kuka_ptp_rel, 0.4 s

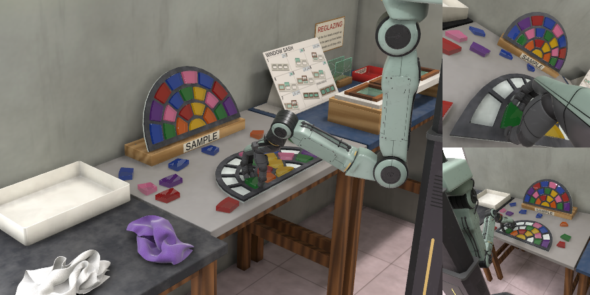R joints -18 -9 124 -26 -88 43, 482 50 34, 1 2 -100, 87 -50 0, 48, tips 19 22 148, 31 90 150, 8 87 150, -13 51 68. Torso joints 646. Base. Camera -392 1706 927, 48 -79 -39, -85 -52 1

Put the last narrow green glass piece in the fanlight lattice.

PTP_REL {A1 -0.95, A2 0.61, A3 -0.63, A4 -1.39, A5 -0.98, A6 -0.10}
GRIP(33.0)
